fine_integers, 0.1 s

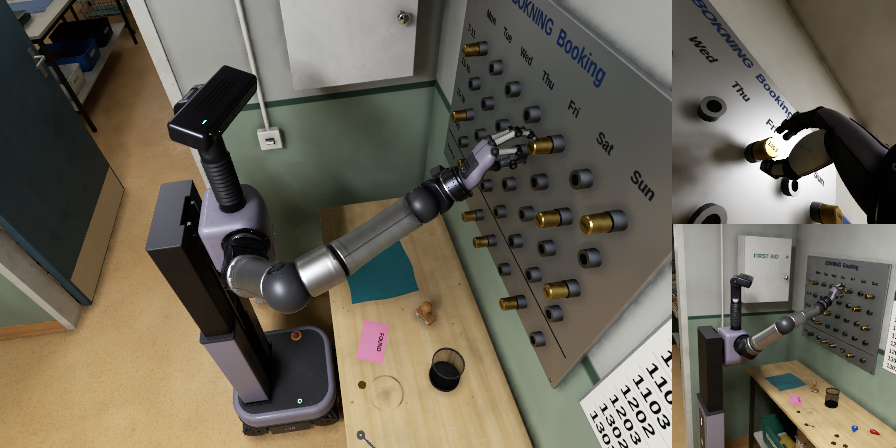R 638 -219 1519, 100 0 -1, 1 0 100, 41, tips 12 13 105, 20 66 106, 5 66 105, -8 34 56. Base. Camera 279 -757 1994, 2 66 -75, 99 -12 -7
63817,-21880,151919,12178,12105,12050,4058,1245,1265,10471,2007,6566,10551,480,6600,10492,-833,3380,5585,0,0,0

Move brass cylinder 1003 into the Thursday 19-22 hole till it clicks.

66077,-21838,151971,12170,12083,12062,4072,1299,1204,10477,2012,6551,10549,425,6639,10494,-805,3327,5558,-13,-1,-1
